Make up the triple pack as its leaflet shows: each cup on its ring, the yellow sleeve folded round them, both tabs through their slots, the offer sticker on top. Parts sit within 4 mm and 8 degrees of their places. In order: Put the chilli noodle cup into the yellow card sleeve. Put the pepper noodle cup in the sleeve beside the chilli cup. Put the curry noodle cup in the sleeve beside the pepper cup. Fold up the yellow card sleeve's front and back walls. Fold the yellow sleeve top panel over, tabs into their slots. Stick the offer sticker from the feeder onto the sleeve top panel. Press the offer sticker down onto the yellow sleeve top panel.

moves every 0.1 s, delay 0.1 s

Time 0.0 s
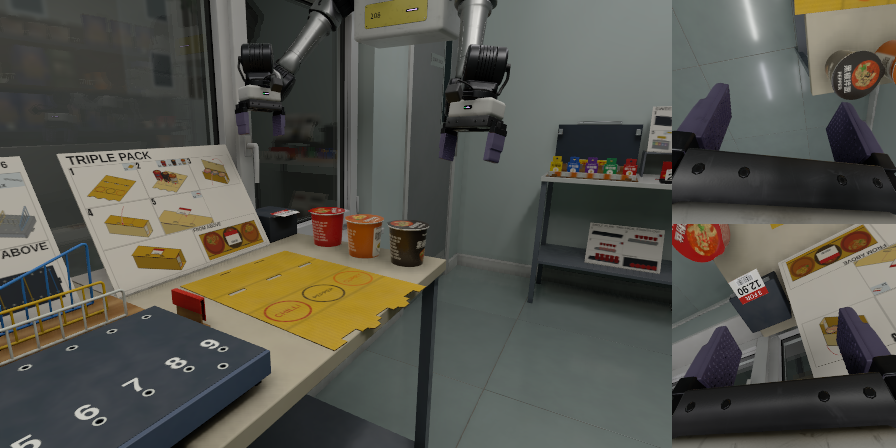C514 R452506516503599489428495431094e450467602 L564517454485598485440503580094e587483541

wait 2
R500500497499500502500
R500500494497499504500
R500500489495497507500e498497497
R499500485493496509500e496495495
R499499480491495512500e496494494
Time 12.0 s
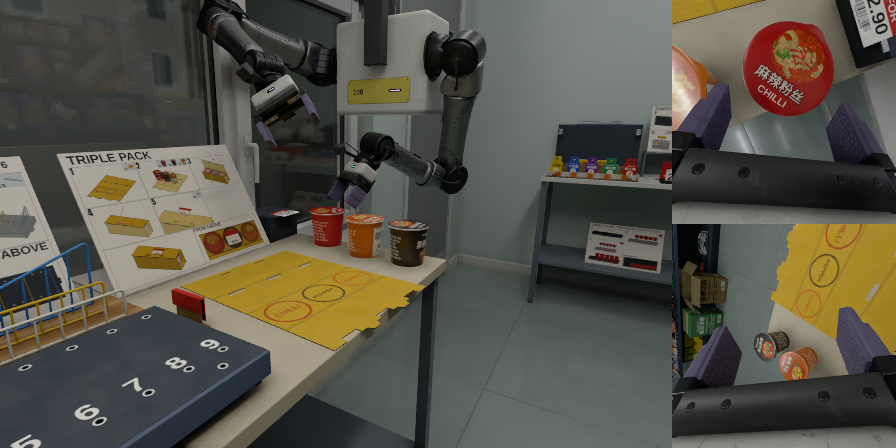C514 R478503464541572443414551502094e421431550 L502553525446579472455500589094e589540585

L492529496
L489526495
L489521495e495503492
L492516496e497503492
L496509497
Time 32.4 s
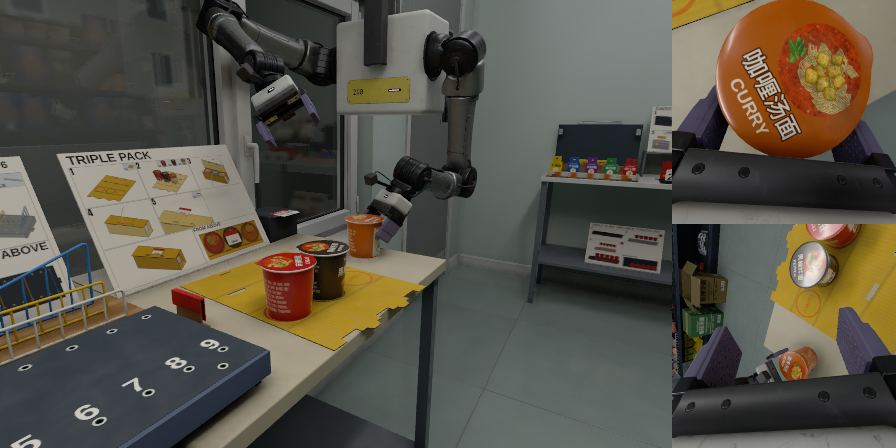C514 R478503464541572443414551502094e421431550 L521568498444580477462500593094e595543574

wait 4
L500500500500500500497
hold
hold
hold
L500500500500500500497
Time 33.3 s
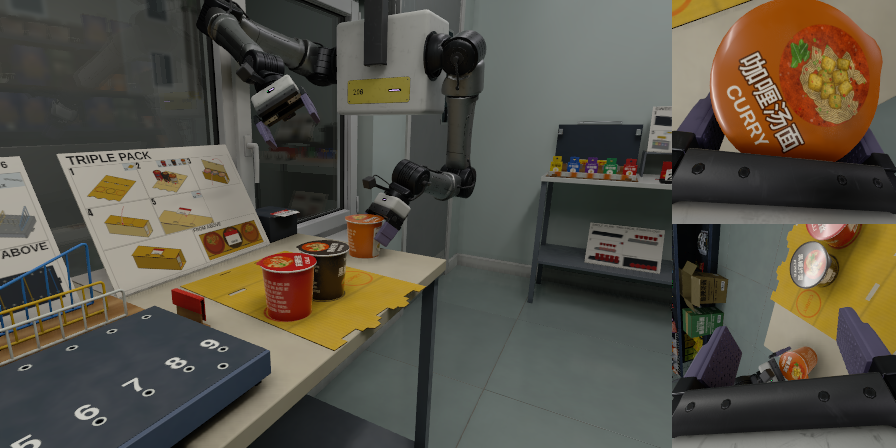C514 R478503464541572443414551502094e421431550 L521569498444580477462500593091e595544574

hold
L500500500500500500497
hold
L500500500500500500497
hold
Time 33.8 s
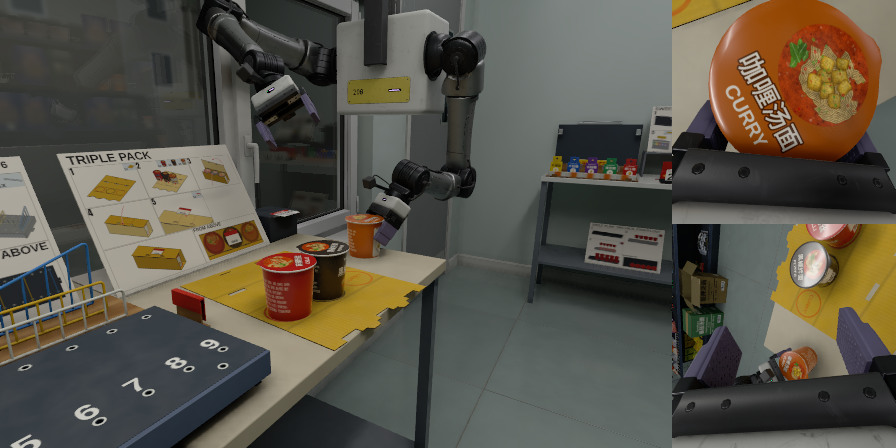C514 R478503464541572443414551502094e421431550 L521569498444580477462500593085e595544574

L500500500500500500497
hold
L500498499500500500497
L499489495500500500497
L497479488500498500497
L492476473500493500497e479507479
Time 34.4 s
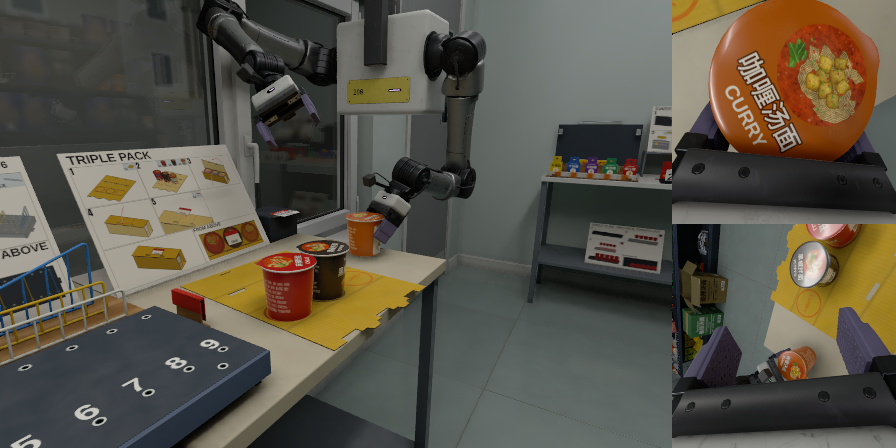C514 R478503464541572443414551502094e421431550 L521566497444580477462500593082e594544573

L489480458500488500500e470508471
L488489448500485500497e465506467
L489497445500484500500e465503468
L490503446500484500500e467500469
L491506450499485500500e470499471
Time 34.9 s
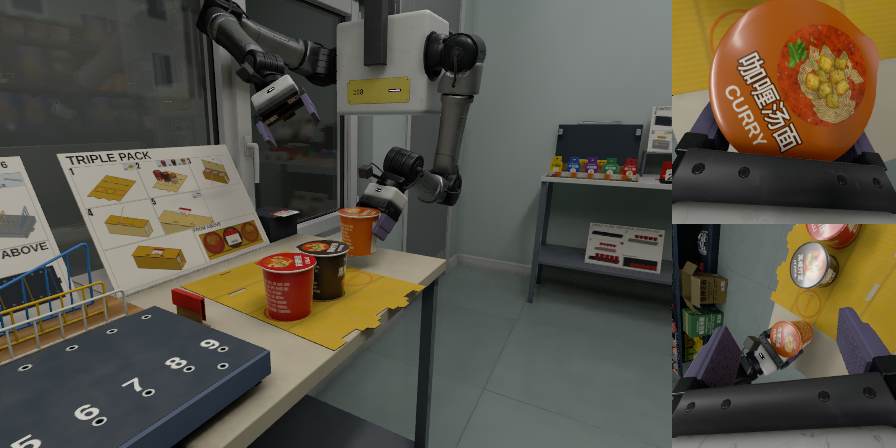C514 R478503464541572443414551502094e421431550 L515560474451580465442499581082e579547559

L493506460499488500500e477498477
L496505472500491500500e485498484
L499502486500495500500
L500501496
hold
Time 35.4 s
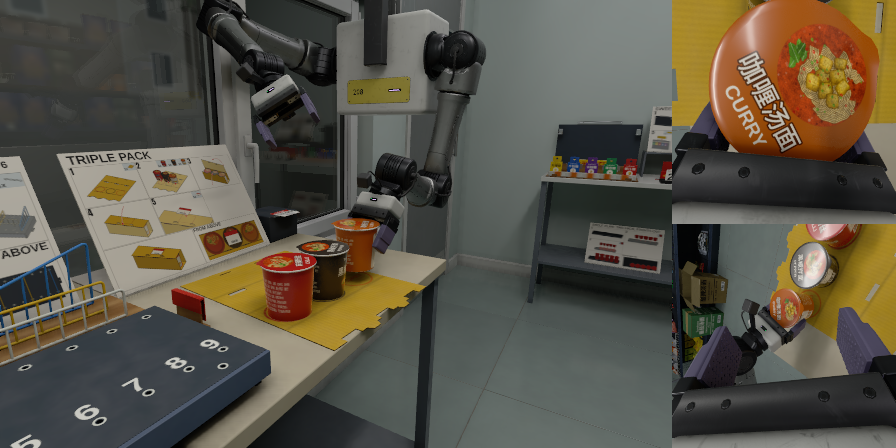C514 R478503464541572443414551502094e421431550 L513562458457580458429499571082e569546548

hold
L498506498
L496511496
L496512496
L497510497
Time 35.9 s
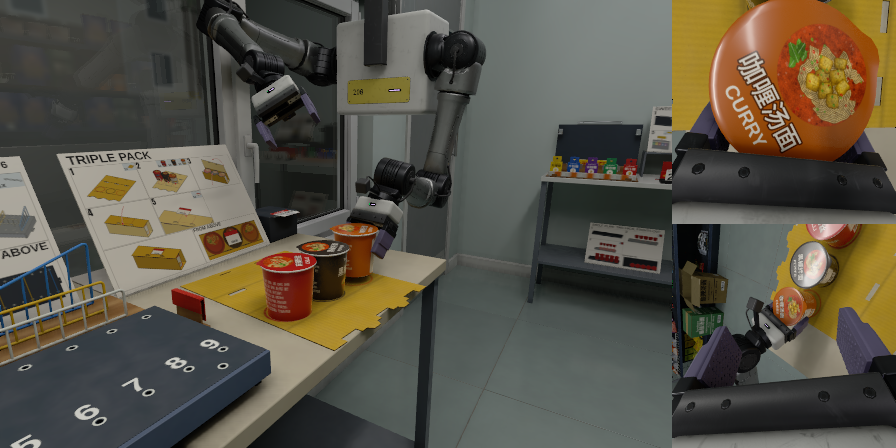C514 R478503464541572443414551502094e421431550 L512565457457580458429500571082e569546548

L498508498
L499506499
L500503500
hold
hold
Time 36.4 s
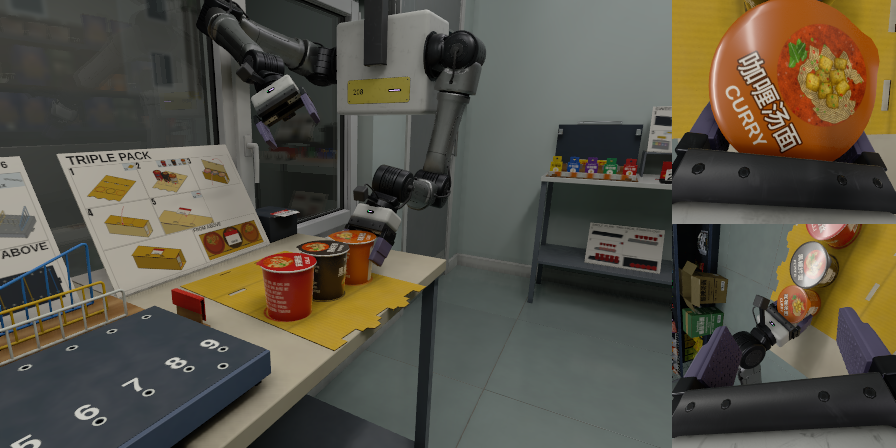C514 R478503464541572443414551502094e421431550 L511569456457580458429500571082e568546547

hold
hold
R500500500500500500478 L500500500500500500513
hold
hold
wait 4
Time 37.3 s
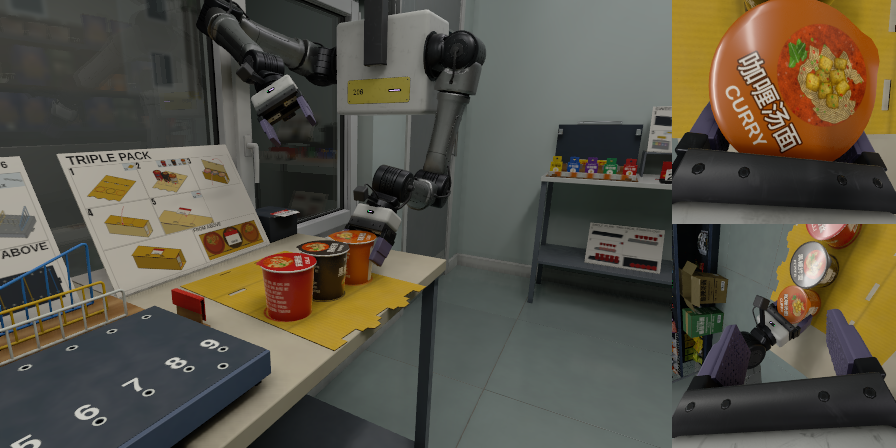C514 R478503464541572443414551502072e421431550 L511569457457580458430500571082e568546547

hold
R500503500500498501500 L503495502
R499510500500494504500 L507485506
R499517501499491506500 L512474511e506501507
R500520501499488507500 L517465516e508502509
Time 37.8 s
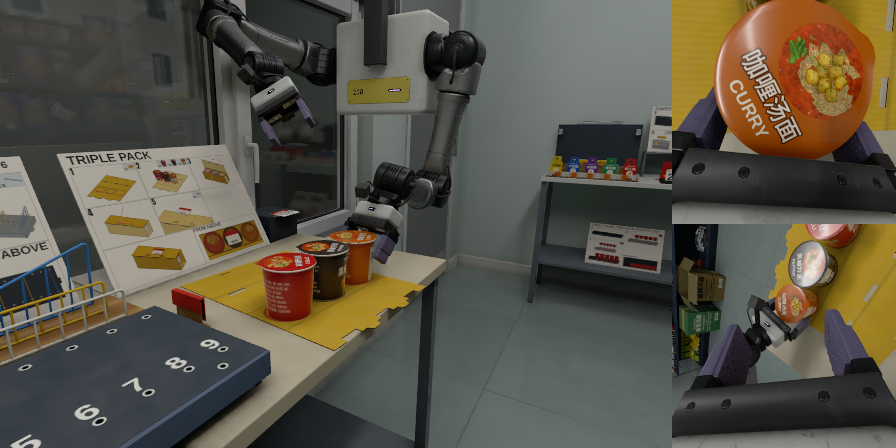C514 R478506464541573446412547497072e420435550 L513565458457580458429500571094e569546549

R499521500499487507500 L523468507e509502501
R499521500500487507500 L529478487500502499500e501500489
R498521500499488507500 L533489466500504499500e503499473
R499521500499488508500 L532497456500504500500e511499462
R499522500499487508500 L525503452500504500500
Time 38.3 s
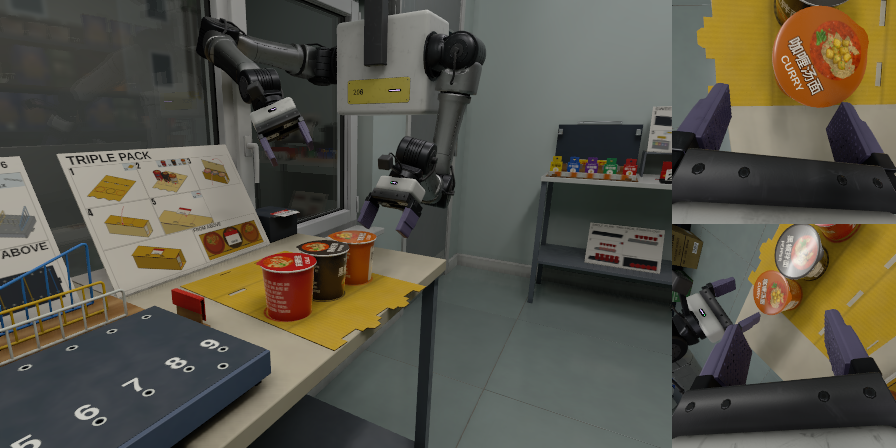C514 R477517464543578454410536477072e419447549 L527553453456580459432500573094e573546541

R499521500499487508500 L514507450500504500500
R498522501499487507500 L498509449500504500500
R498521500499488507500 L483512451500504500500
R498522500500488508500 L473515454500504500500e487485457
R498521501499487508500 L469516457499504500500
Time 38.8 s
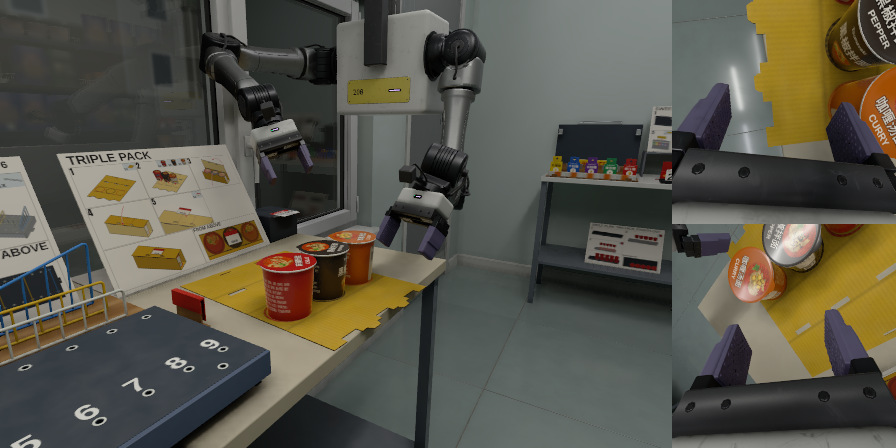C514 R477527464542582461413524457072e421455547 L529557430453580463437500578094e573543522

R498522501499487508500 L468516457499504500500
R498523501499488508500 L467516458500504500500
R498524500499488508500 L468516458500504500500
R499526499499488507500 L470516460499504500500
R499529499500488507500 L471517467
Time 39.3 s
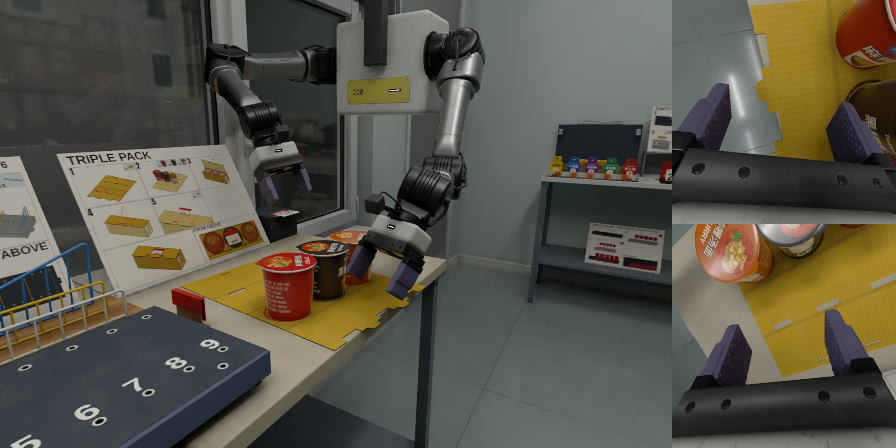C514 R475540464537588470424510436072e425465543 L512566405450580467444499583094e561527495

R499533500500488507500 L472519477500501500500
R500537499499489507500 L476518487
R501541499499490506500 L482514495
R503541498500493505500 L488509501499500499500
R503539498500496503500 L491505504
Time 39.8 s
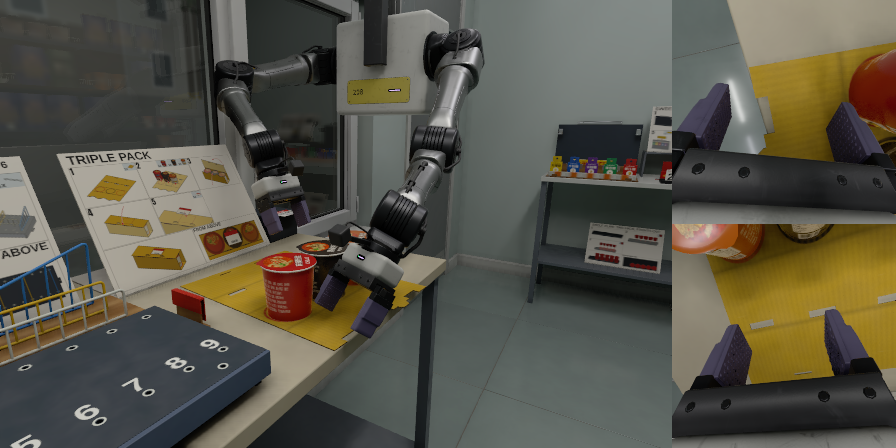C514 R475557464533591475436502423072e431475540 L501574396449580468445499584094e554512483

R503532498 L492502505
R502523499 L493500506
R501514499 L494500505
R500506499
hold
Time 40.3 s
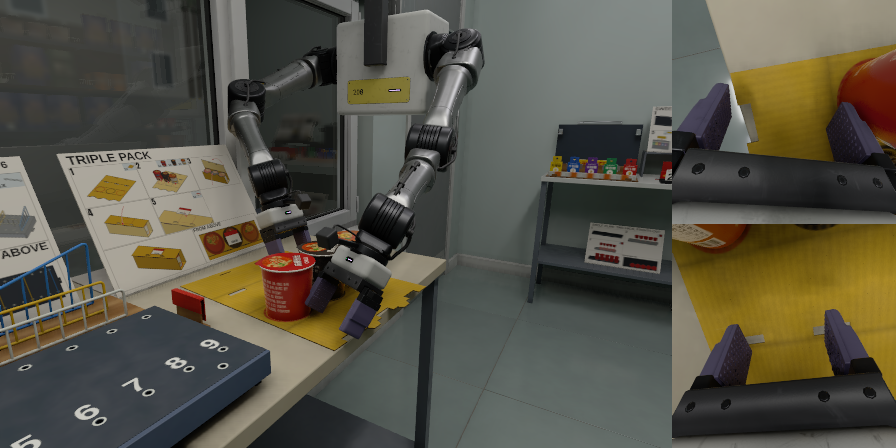C514 R477571463531592476439501421072e439486539 L497575398450580467445500584094e552513484

hold
hold
L509496497500503500500
L517493495500507500500
R501500500500499500500 L520493500500512500500
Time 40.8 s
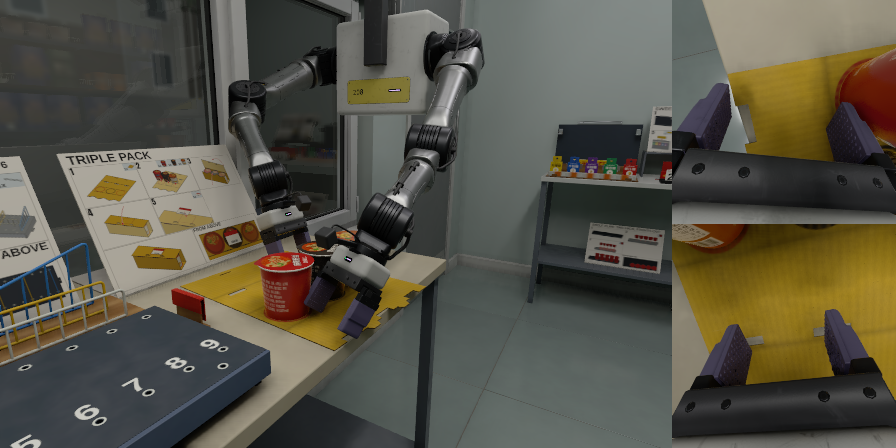C514 R476572463531592476439500421072e439486539 L498575398449580468447500585094e553513484

R501500500 L517496510500517499500
L514498517500520499500
L513498517500520500500
L514497516501520500500
L515497516501520499500
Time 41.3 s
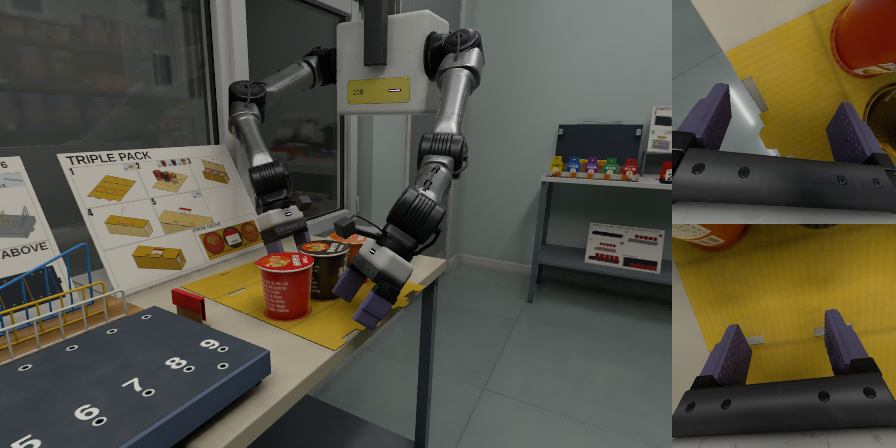C514 R477572463531592477439500420072e439486539 L506572402443580483473501596094e560518485

L514498517500520499500
L514498517500520500500
L514498517500520500500
L514497516500520500500
L515498516501520499500
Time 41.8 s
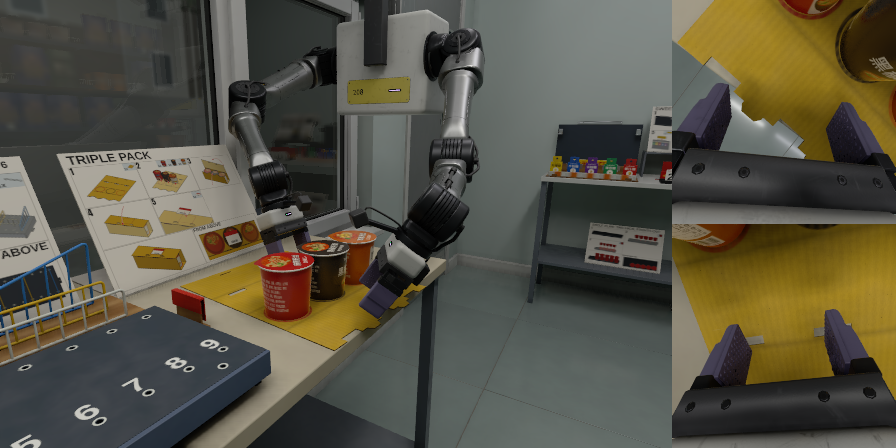C514 R477572463531592477439500420072e439486539 L514571411441581504509501600094e566520486

L515498516501520499500
L515498517500520499500
L515498517500520499500e513501498
L515500517501520500500
R500501500 L514502515501519500500
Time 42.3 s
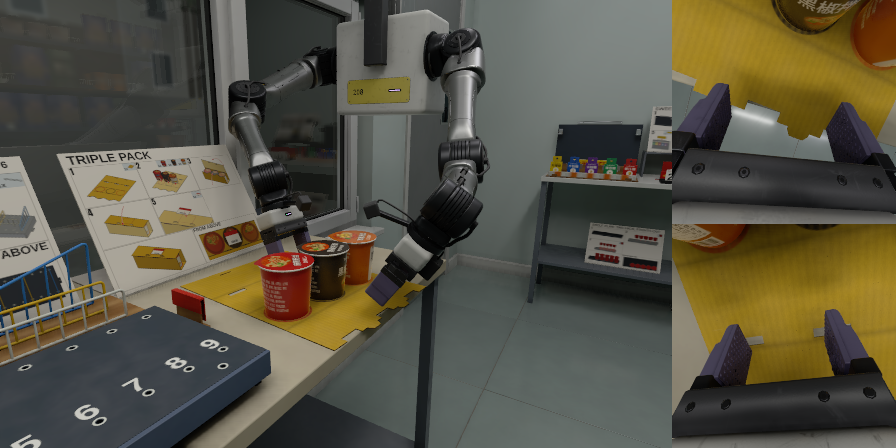C514 R477572463531592477439500420072e439486539 L522570421449582527547500588094e573521485

R500507499 L509509512500513500500
R500514500 L503516508500507499500
R501516501 L501519504
R500514500 L500516501
R500507499
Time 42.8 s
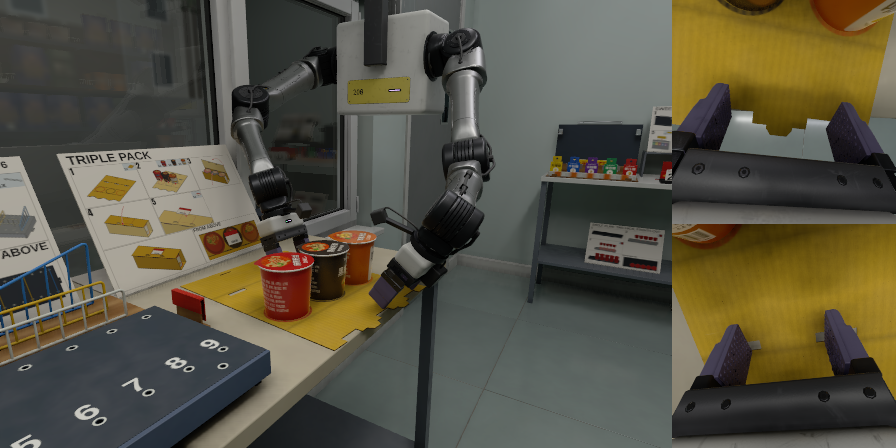C514 R477576463531592477439501420072e441490539 L525575425455582535561500579094e573521484

L499502499
R500503500500500500500
hold
R500503500500500500492 L500500500500500500492
hold
hold
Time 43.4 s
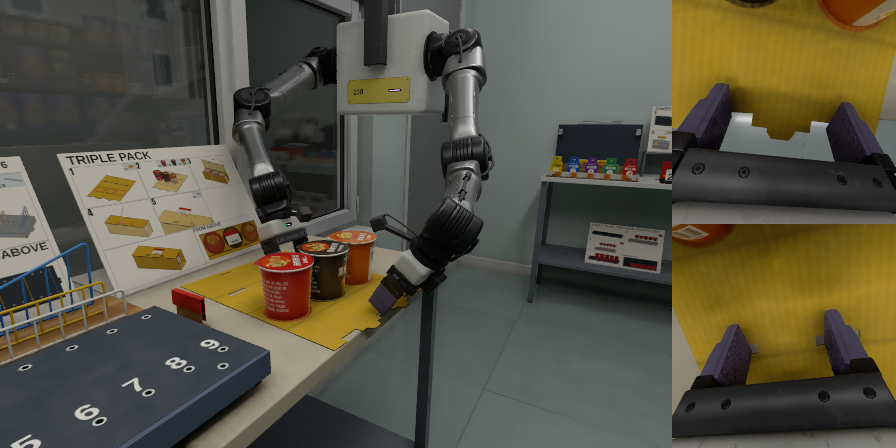C514 R477577463531592476439500421072e442491539 L525577425455582535561500579094e573520484

hold
L500500500500500500492
R501503501500500500492
L501500500500500500492
R501503501500500500492
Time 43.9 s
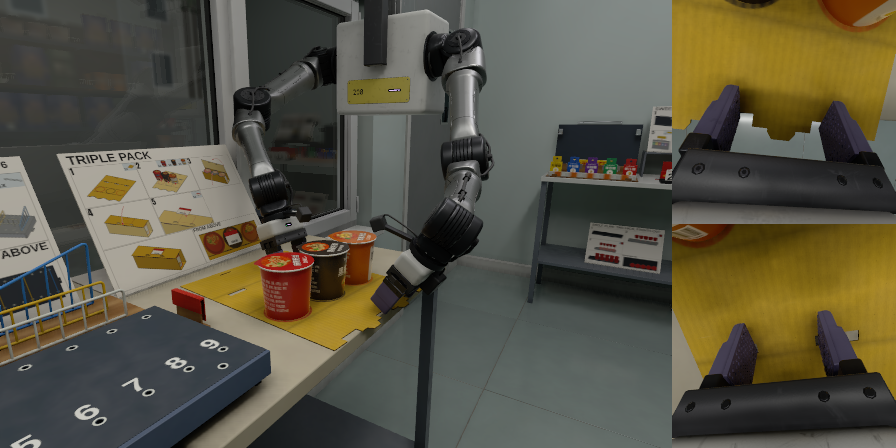C514 R476577462531592477439500421059e442491539 L525577425455582535561500579078e573520484

L501500501500500500492
hold
L500500500500500500492
R501503501500500500492
L500500500500500500492
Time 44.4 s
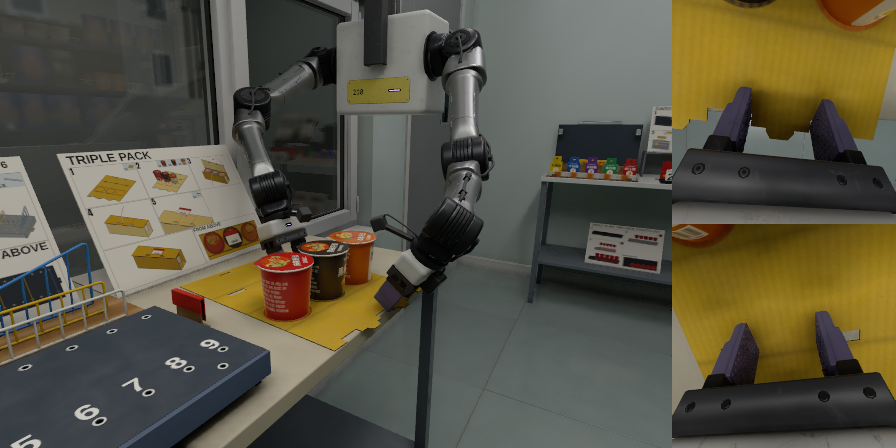C514 R476577462531592476439500421057e442491539 L525577425455582535561500579058e573520484

hold
R501502501 L500500500500500500492
R501500501 L499497502
R502495500 L499493503
R503488500500499500500 L498488505500499501500
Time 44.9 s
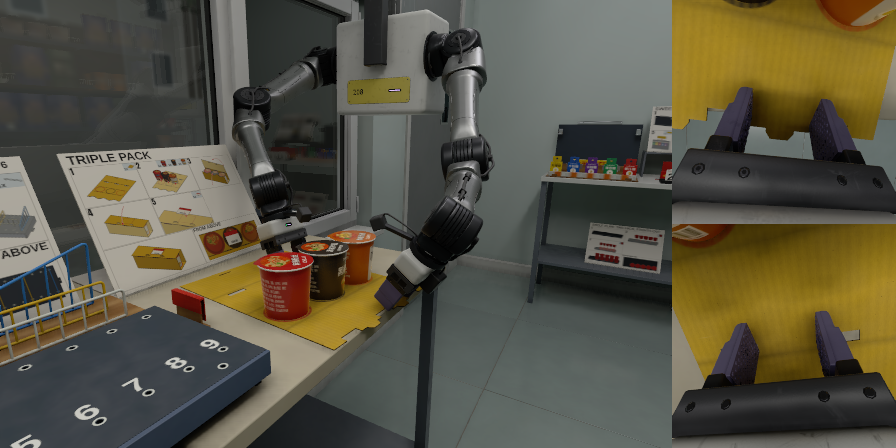C514 R477577463530592477439500421057e442490539 L525576426455583535561500579057e573521485

R505481497501498501500 L497484507
R509476495503497504500 L496480510501498502500
R514474494505497507500e510473483 L494477514502497503500
R520475491507496510500e522473478 L490475519504497505500
R521478491509496513500 L487475522504497506500
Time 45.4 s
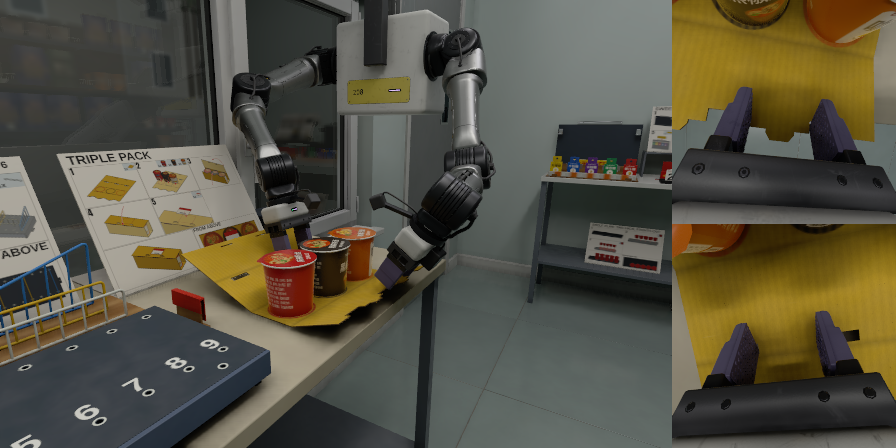C514 R479568462522596484442500418057e442482535 L525567430454582533557500582057e576526490

R521482491510496513500 L485477523505497507500
R520487493509497512500 L483481523505497508500e499509515
R516492496506497509500 L482486522505498507500e502507511
R511497499503498505500e515502495 L484491518505499506500e500505508
R501504503e500508501 L488496513504499505500
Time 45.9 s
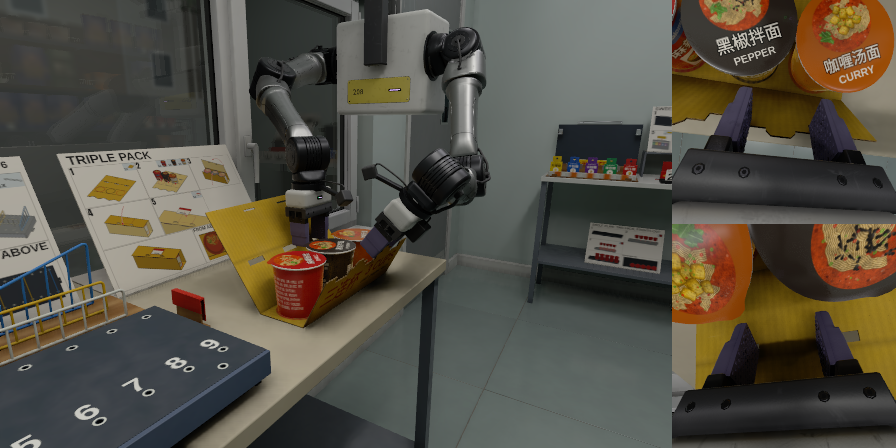C514 R486560459500600500447500415057e459474526 L518556439444576534553501585057e577531497

R493509507e491508504 L493499507504500505500
R488514510e487509507 L503503501506500509500e506499497
R487517510499500498500e487510507 L511506495509500514500e513497492
R489517509 L517509492510500515500e512495491
R490515508499500498500 L516510492509500513500
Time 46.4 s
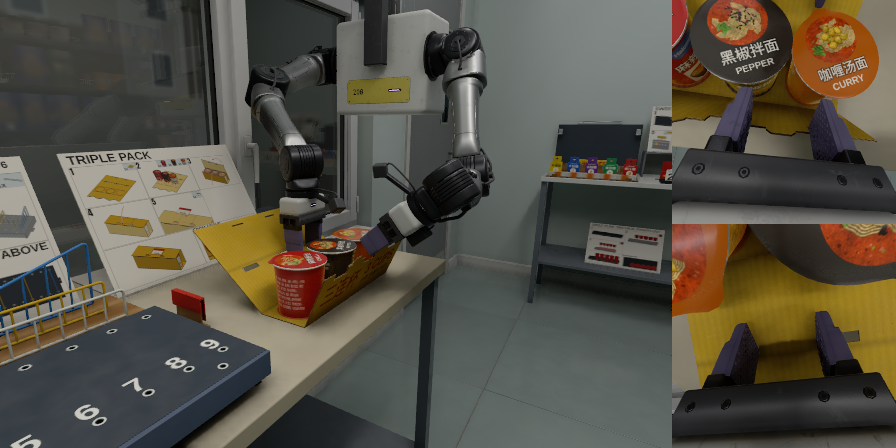C514 R482566462502600498447500415057e455478528 L519555439433561541553501585057e579531497

R494509505 L510508496506500508500
hold
hold
hold
R500500501501500501516 L500501501500500500515
hold
